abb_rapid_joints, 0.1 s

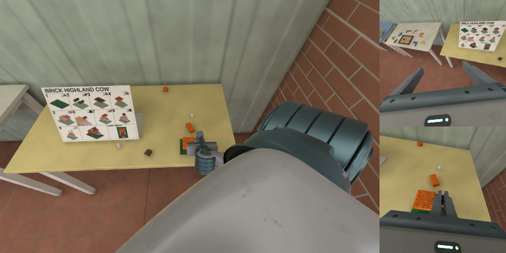R joints -16 38 -35 134 -32 -95 -94, 375 -370 79, 57 -51 -64, -67 -75 0, 8. L joints 92 82 -45 139 91 -96 -142, 462 399 594, 68 -3 -73, -24 -95 -18, 128. Torso joints 805. Base. Head -43 55. Camera 104 -48 779, 42 -39 -82, -68 -73 0
T_ROB_R: MoveAbsJ [-16.1,38.0,-35.3,133.7,-31.6,-95.1,-94.3], vmax, fine, tool0;
T_ROB_R: g_MoveTo 8.2;
T_ROB_L: MoveAbsJ [91.9,81.9,-44.8,139.1,90.8,-95.5,-142.4], vmax, fine, tool0;
T_ROB_L: g_MoveTo 128.0;
Set_torso [804.9];
Set_base [0.0,0.0,0.0];
Set_head [-43.0,55.0];

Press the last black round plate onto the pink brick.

T_ROB_R: MoveAbsJ [-16.1,37.9,-35.3,133.1,-31.4,-94.7,-94.0], vmax, fine, tool0;
T_ROB_R: g_MoveTo 6.4;
T_ROB_L: MoveAbsJ [91.9,81.8,-44.9,139.1,90.8,-95.6,-142.4], vmax, fine, tool0;
Set_head [-42.9,55.0];
